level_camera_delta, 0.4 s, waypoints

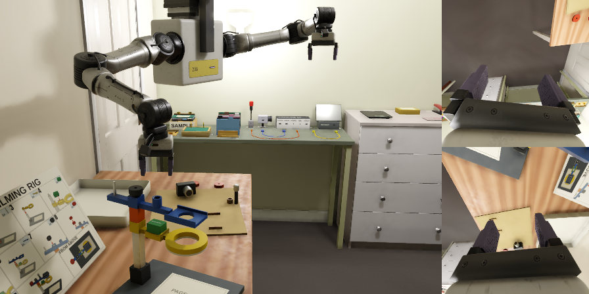R -189 385 1087, -2 100 4, -100 -2 -5, 68. L 441 99 1741, -1 100 -8, -93 2 37, 94. Base. Camera 691, 0 28 96, 100 0 0

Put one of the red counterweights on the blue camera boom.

R543543644508500499500 L500500500 B500500500
